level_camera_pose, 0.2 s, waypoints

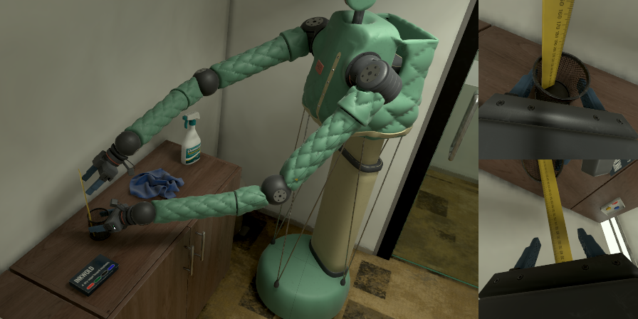R -438 1026 1251, -65 70 -31, 43 0 -90, 73. L -421 1214 1262, -87 45 19, 20 -1 98, 78. Camera 1276, 6 57 82, 100 -10 0
R390757563435570469543500410073 L395803565413545519520499598078

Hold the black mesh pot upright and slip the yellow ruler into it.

R394751564435570469543500410110 L395804566413545519520499598110
